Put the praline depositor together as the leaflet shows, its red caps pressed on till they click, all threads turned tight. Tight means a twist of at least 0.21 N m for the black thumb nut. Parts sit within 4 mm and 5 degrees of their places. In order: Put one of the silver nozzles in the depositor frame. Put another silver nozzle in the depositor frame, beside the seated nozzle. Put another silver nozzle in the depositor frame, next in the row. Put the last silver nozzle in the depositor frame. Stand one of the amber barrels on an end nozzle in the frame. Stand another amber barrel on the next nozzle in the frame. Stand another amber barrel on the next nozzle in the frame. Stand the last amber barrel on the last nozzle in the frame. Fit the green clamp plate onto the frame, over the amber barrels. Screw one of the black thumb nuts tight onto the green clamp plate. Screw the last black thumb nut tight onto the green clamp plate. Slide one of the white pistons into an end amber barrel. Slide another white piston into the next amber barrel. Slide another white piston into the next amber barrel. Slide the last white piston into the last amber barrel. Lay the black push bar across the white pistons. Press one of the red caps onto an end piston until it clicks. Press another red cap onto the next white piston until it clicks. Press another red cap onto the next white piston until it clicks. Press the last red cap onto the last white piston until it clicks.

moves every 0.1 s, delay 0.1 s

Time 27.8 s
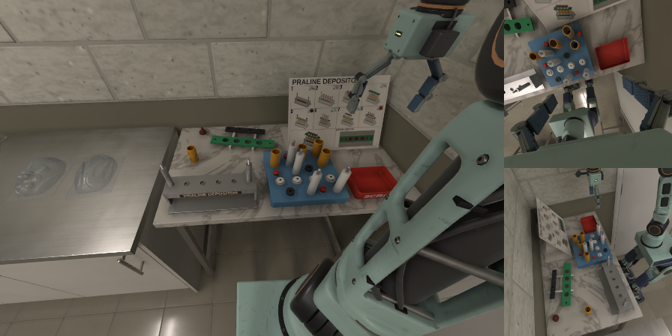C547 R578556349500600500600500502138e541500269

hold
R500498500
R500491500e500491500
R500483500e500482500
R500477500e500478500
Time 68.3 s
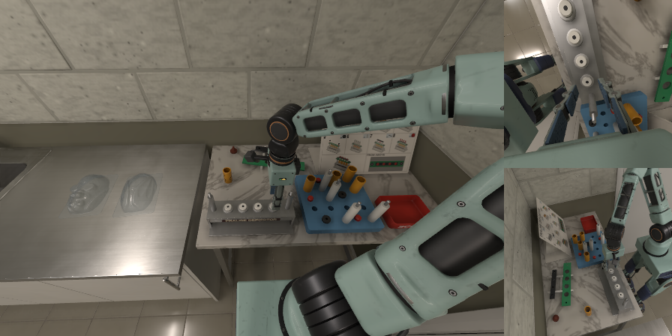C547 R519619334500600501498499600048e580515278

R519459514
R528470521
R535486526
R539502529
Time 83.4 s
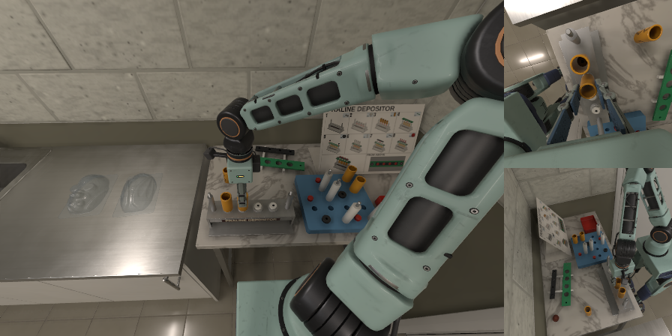C547 R492622332500600500497500600035e561512295

hold
hold
R500500500500500500513
hold
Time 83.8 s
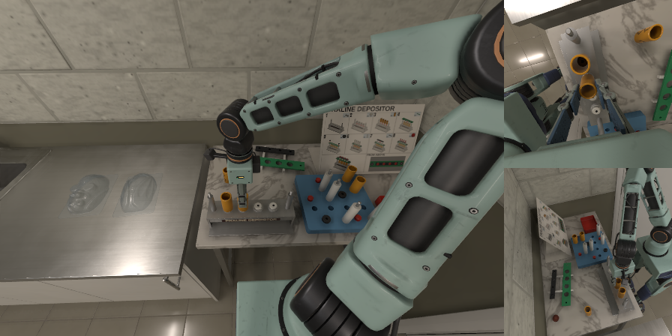C547 R492622332500600500497500600035e561512295

hold
hold
R500498501
R501487501
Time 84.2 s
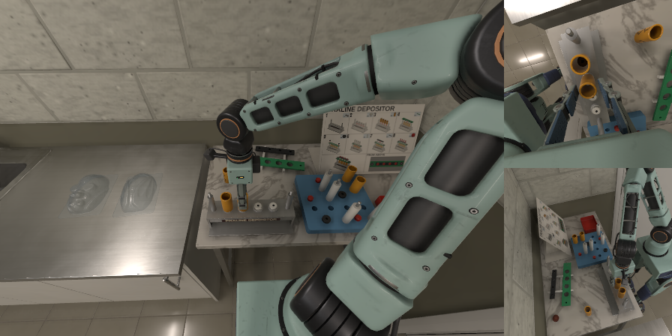C547 R492622332500600500497500600048e561512294

R504475501500501500500
R515467503500502500500
R528465507500504500503
R540473510499506500500
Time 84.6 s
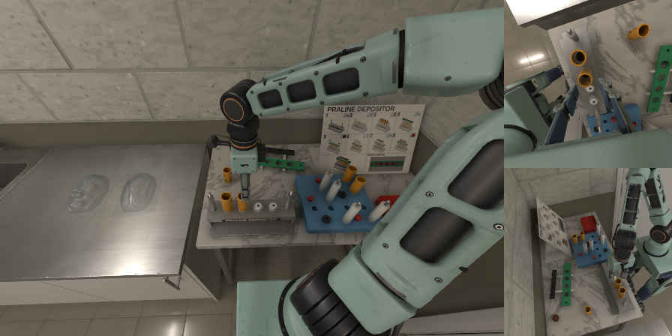C547 R499608334499600501501499600049e568511286

R547482511499507500500
R550490512500507499500
R551495512500508499500
R552499513500508499500
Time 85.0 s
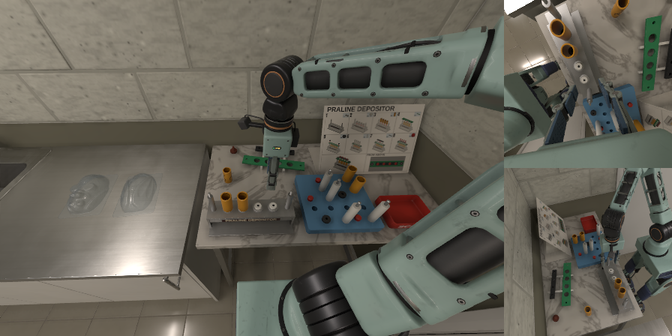C547 R520603339499600500512500599051e581515277

R551501513500508499500
R551503513500508499500
R550505512500507499500
R551506513500507499500e517512491
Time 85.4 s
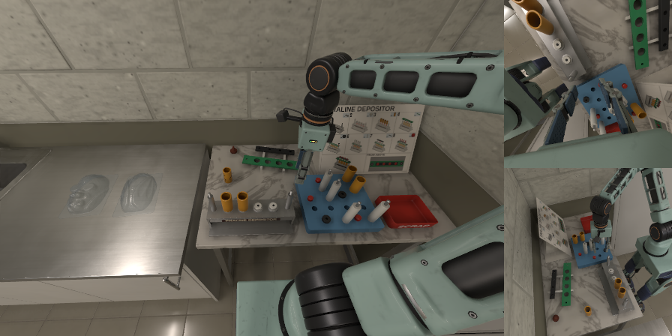C547 R543604344499600500523500597051e589520271

R551507513500508499500
R550508513500508499500
R549508512500507499500
R550509513501507499500
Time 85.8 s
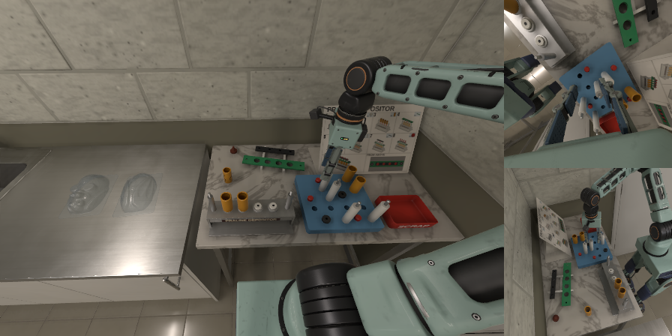C547 R565608350499600500534501594051e596525268

R550510513501507499500e512513499
R549510512500508500500e513514502
R549512513500508500500e512514504
R547514512501507499500e511514505
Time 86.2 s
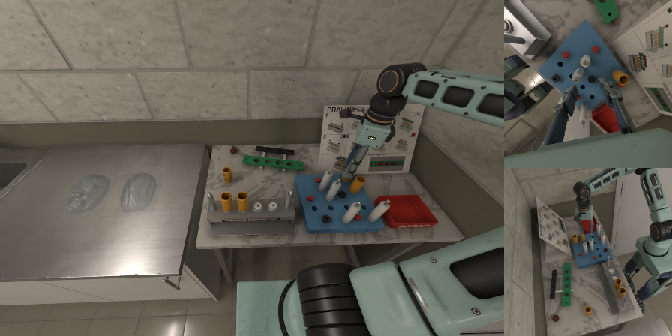C547 R587612355498600500545501589051e601531269

R544517511501506499500e511515506
R534519509501505499500e509514507
R524521507501504499500e508513506
R512519504
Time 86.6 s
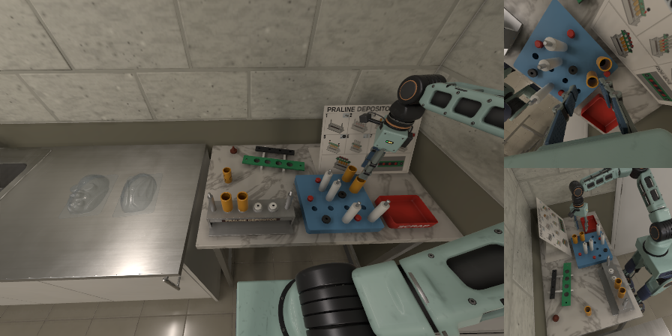C547 R603621359499600500552500585051e606538272

R504515502
R499509501500500499500
hold
hold
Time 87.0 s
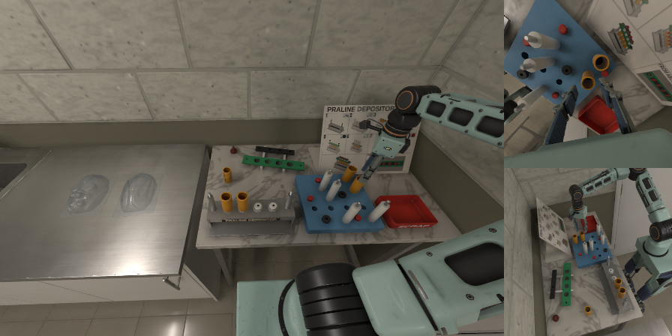C547 R604625359500600500552500585051e607540273

hold
R500509500
R500519500
R500522500
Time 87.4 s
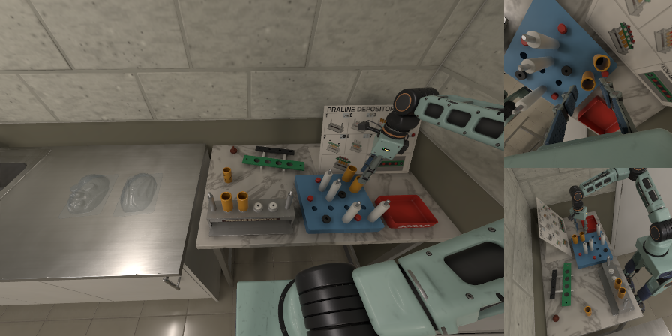C547 R604629359500600500552500585051e607541273

R500519499
R500514500
R500509500e504506501
R500505500
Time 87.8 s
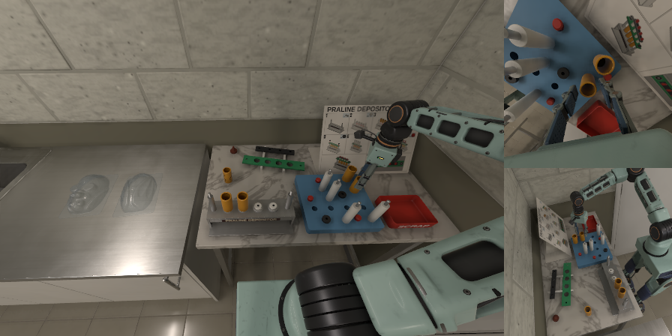C547 R604636359500600500552500585051e609544274

hold
hold
R500500500500500500479
hold
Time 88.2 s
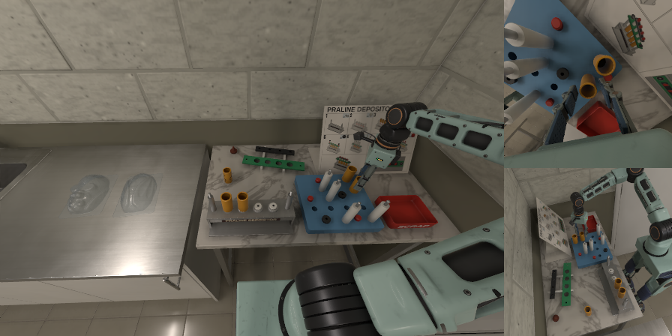C547 R604636359500600500552500585049e609544274

hold
hold
hold
R500499500500500500492
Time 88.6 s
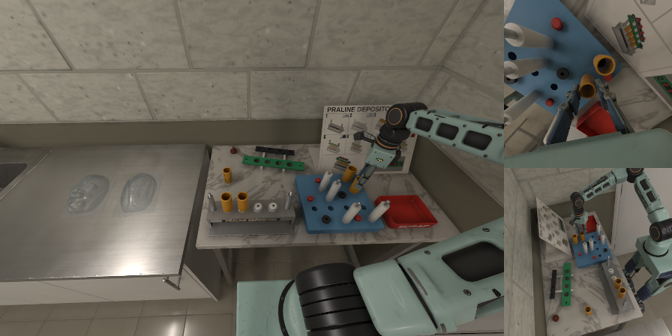C547 R604636359500600500552500585035e609544274

R500497500
R500487500
R499474500
R495460500500499500500e490484495
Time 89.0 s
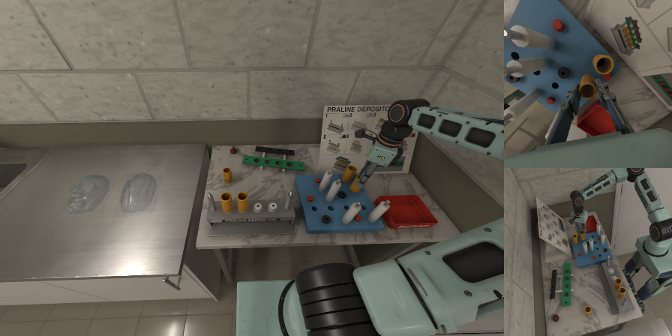C547 R604630359500600501552500585034e608541273

R490452501e488482496
R482452501499497500500e487481499
R473456502499496500500e486481501
R464464502500494500500e485483503
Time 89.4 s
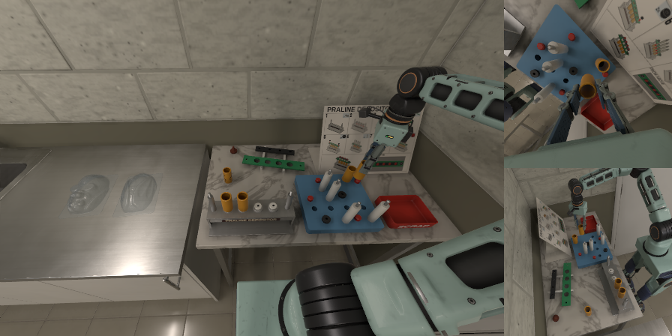C547 R597610360500600501549499587034e602533272

R457471501500493500500e485484503
R452480499500493500500e486486505
R449487497500492501500e488489506
R448494495499491501500e489491506
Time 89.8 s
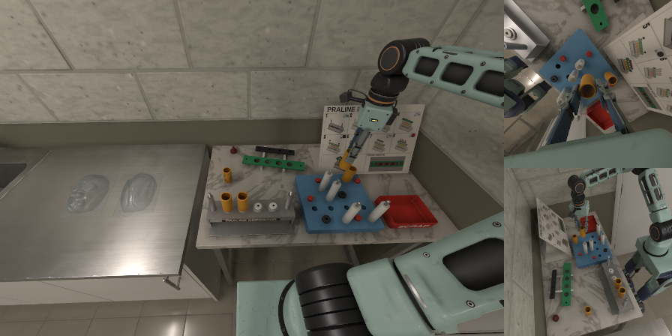C547 R576600359500600501539499592034e596526273

R448499493500492501500e489492507
R448503491500492501500e490492506
R448505488500491501500e491493507
R450507486500492500500e491494508
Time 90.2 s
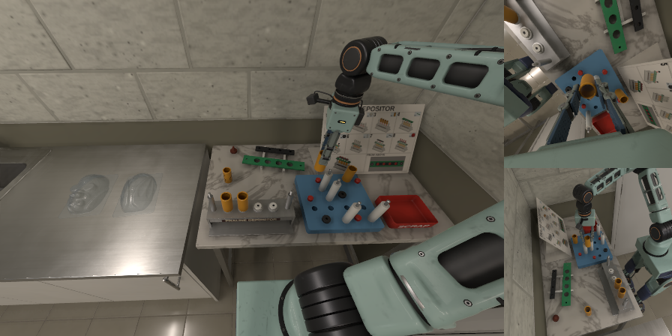C547 R553601356500600501526499596034e591522276

R451509483500492500500
R452509481500492501500
R451509480499492501500
R454510479499492501500
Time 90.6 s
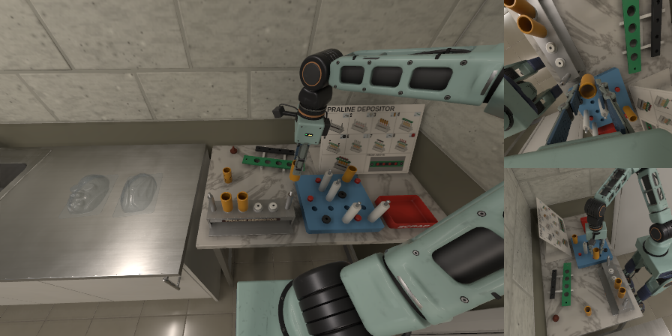C547 R531605348501600501515499599034e585519280

R454512476500491501500
R457513474500492501500
R461514475500493501500
R468516479500494501500
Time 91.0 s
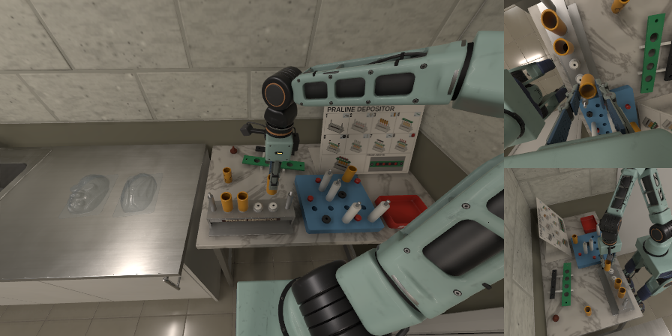C547 R512611337501600501503499600034e578516284

R476517483499495501500
R487517491499497501500
R496515498
R500508500
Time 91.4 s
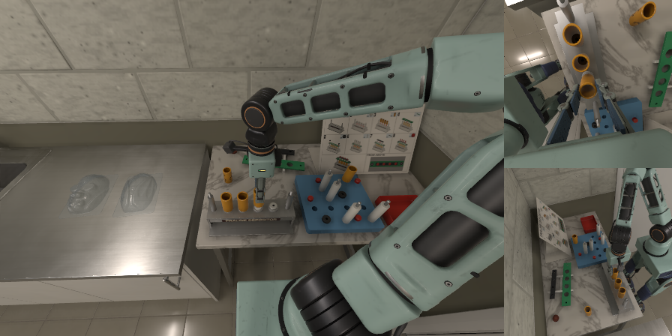C547 R505618332500600500498500600034e574515288

R500502500
hold
hold
R501502500
R501505500
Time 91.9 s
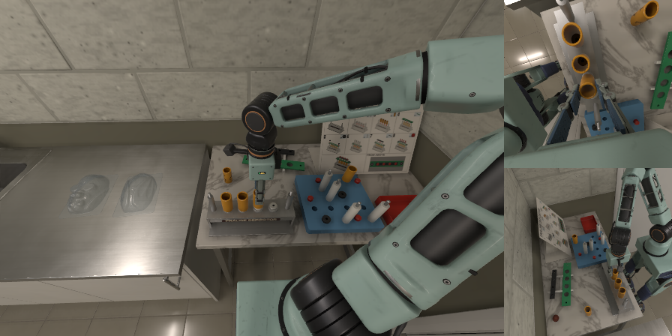C547 R505618332500600500498500600034e574515288

R500509500
R500510500
R500506500
R500502500
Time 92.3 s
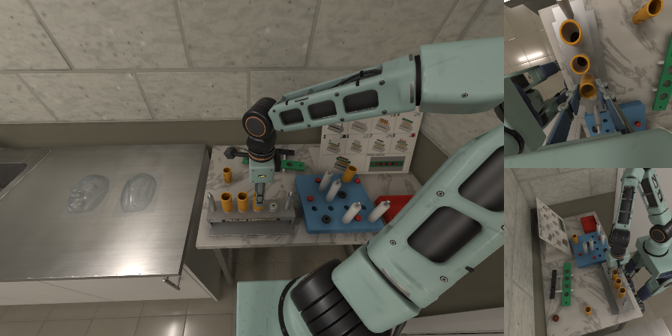C547 R506622332500600500498500600034e573515290

hold
hold
R500500500500500501513
hold
hold
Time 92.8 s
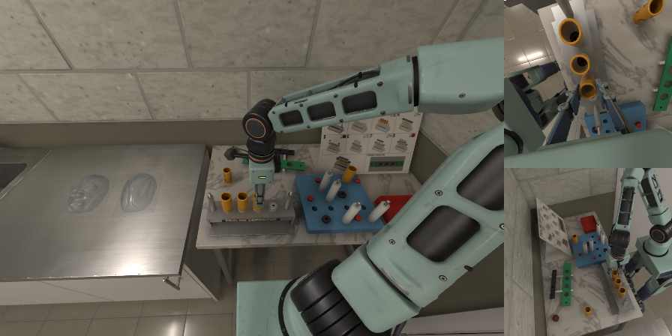C547 R506622332499600500498500600038e574515290

hold
hold
hold
R500493500e503502500
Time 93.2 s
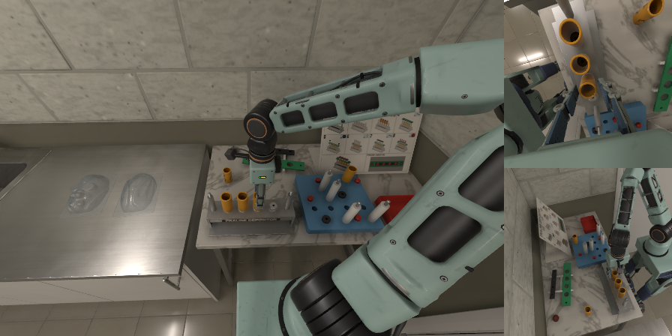C547 R506622332499600500498500600048e574515290

R500481501
R507471503
R519466508
R532470514499500500503
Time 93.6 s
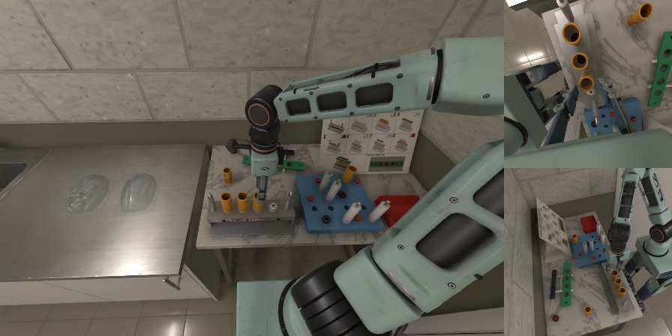C547 R509611334499600501498499600048e579516285

R542482518
R547493521500500499500
R550498522
R549500521
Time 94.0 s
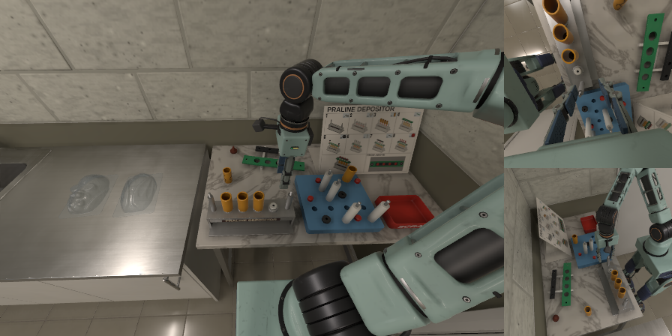C547 R529606343499600500498500600051e589522279

R549502521
R549504521
R549504522e516516498
R548505521
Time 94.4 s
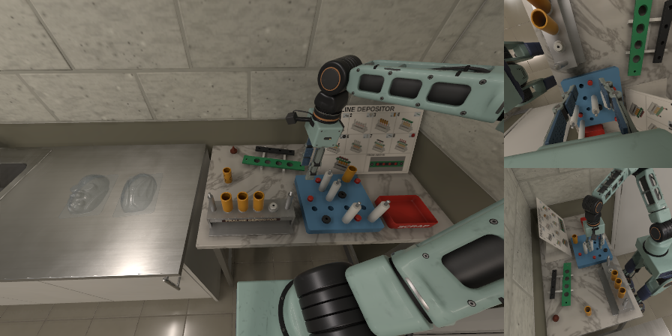C547 R550607352499600500498500600051e597528277

R549506522
R550507522
R548508521e511515504
R548508521e511517506
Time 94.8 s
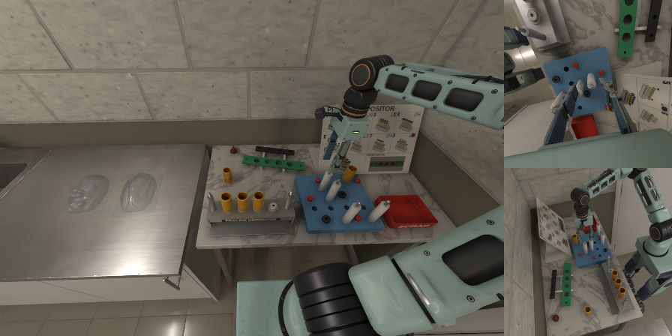C547 R572610361499600500498500600051e602535278

R547510521e510517508
R546512521e508517510
R545514521e507517511
R539517518e507517511
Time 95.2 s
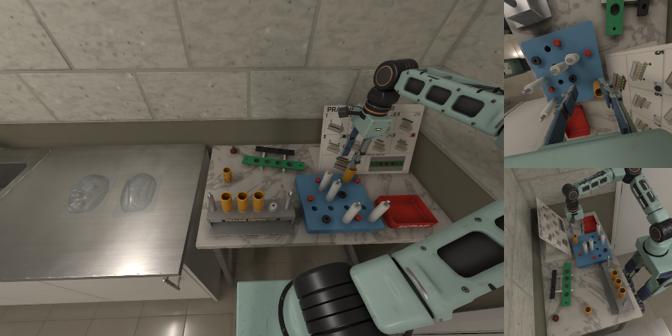C547 R593615369499600500498500600051e606543283

R529521513
R517521508
R507518504
R501512502
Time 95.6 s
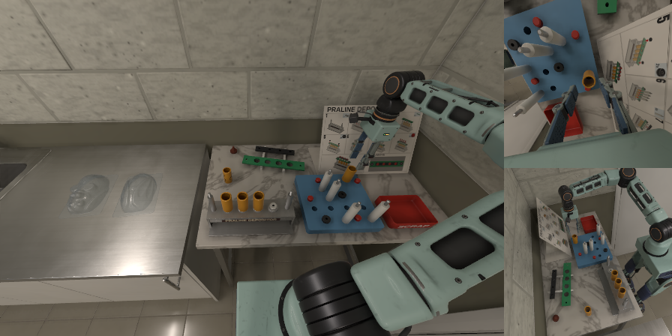C547 R602624373499600500498500600051e608549286

hold
R499501500
hold
hold
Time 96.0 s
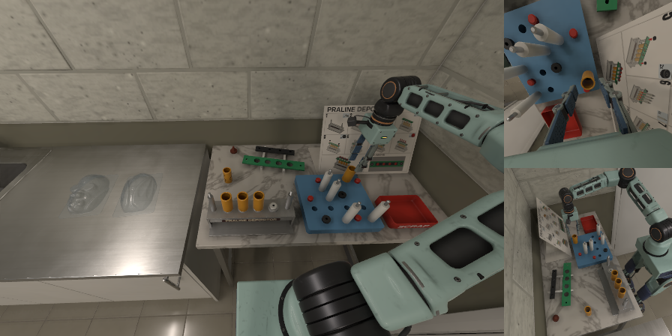C547 R601625373500600500498500600051e608549286

R500509500
R500519500
R500522500e505511500
R500518500e505511500
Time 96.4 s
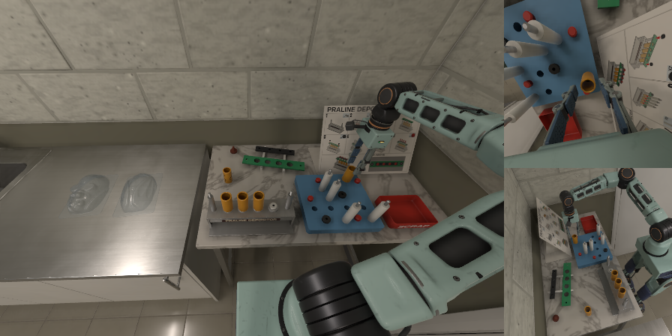C547 R601632373500600500498500600051e610552286

R500514500
R500510500
R500505500
R500501500
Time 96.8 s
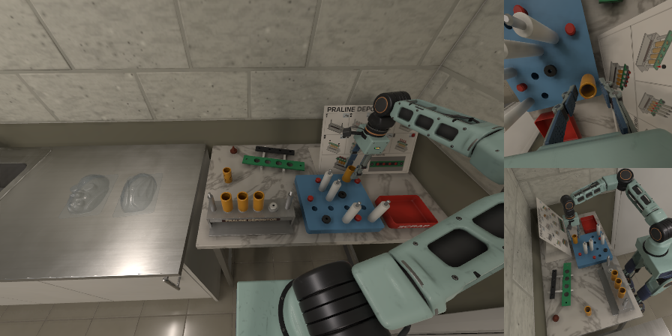C547 R601636373500600500498500600051e611554287

R500500500501500500479
hold
hold
hold
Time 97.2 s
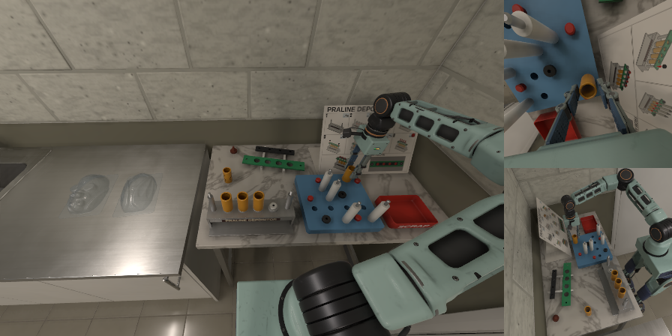C547 R601636373500600501498499600035e611554286

hold
hold
R500498500500500500492
R500486500
R499472499
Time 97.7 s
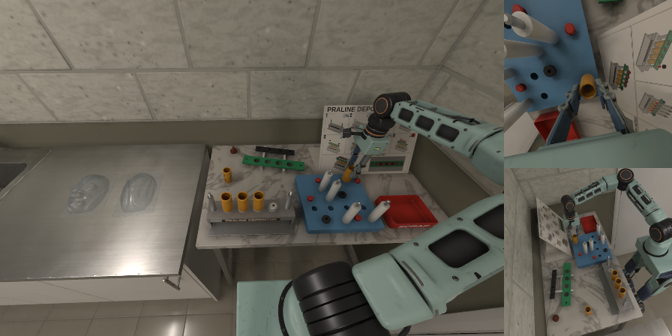C547 R601635373500600501498499600035e610553286

R494460496e493482496
R488453493e491478494
R479453490e489476492
R472456486499500500500e488475490
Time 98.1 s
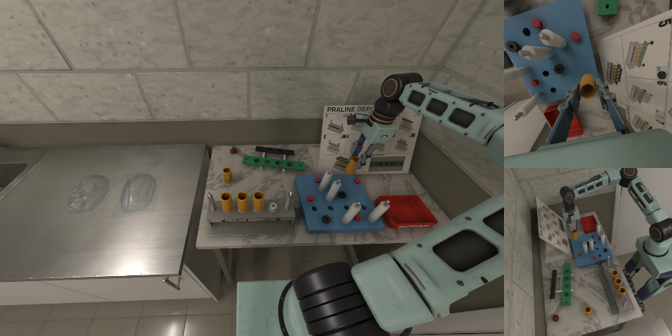C547 R598617371500600501498499600035e606543283

R467463483e488477489
R461468481e488478488
R458474479e488480487
R455479477e488481487
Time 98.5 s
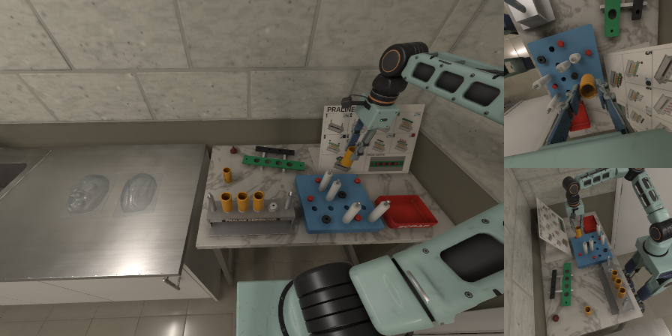C547 R582601364500600501498499600035e601533277

R454483476e488482488
R453486477e488483490
R453489477e488485492
R452491477e487487494
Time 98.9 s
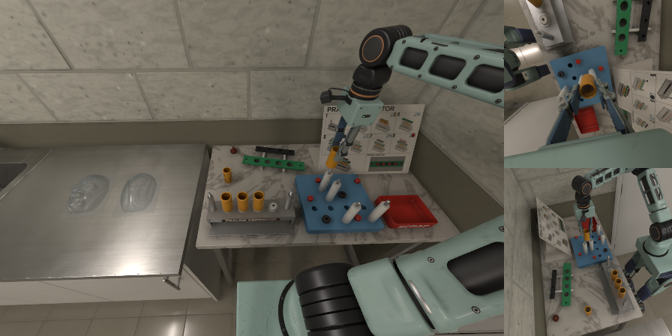C547 R562594354501600501498499600035e595525272

R452493476e487487495
R451495476e487488497
R451499476
R451503476
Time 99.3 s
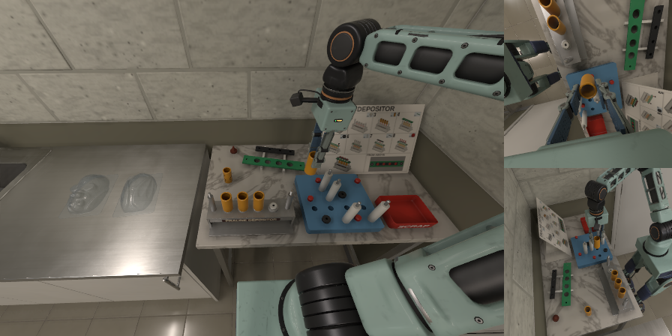C547 R541591343501600501498499600035e589519270

R454511478
R458520480
R469533486
R482543492
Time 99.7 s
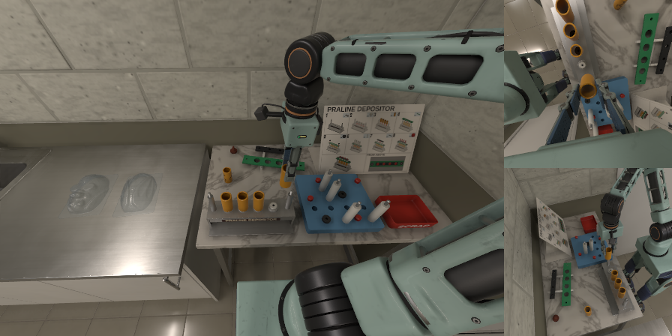C547 R521598334501600501498499600035e582515273

R493542497
R498535499
R500527500
R500518501
